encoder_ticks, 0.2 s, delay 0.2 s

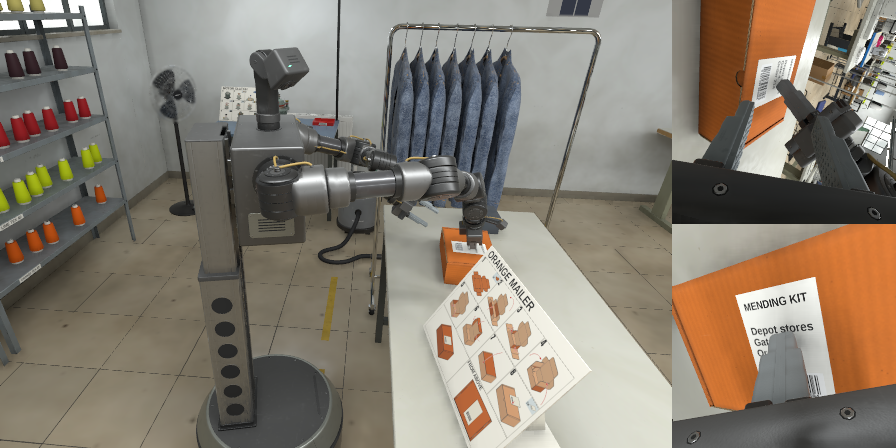R joints 95 2 -124 58 -36 14 -1, 711 -10 99, 30 34 -89, -28 -86 -42, 0. L joints 69 27 -79 122 -62 -70 46, 575 67 174, 82 -28 -49, 47 -15 87, 50. Torso joints 733. Base. Camera 53 -1151 795, 14 88 -45, 99 -15 2
3131,2067,637,2710,1642,2210,2038,0,2837,2350,1151,3432,1341,1250,2573,50,733,0,0,2048

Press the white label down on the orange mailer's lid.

3155,2077,655,2779,1625,2176,2070,0,3062,2324,948,3547,1105,1304,3047,50,726,0,0,2048
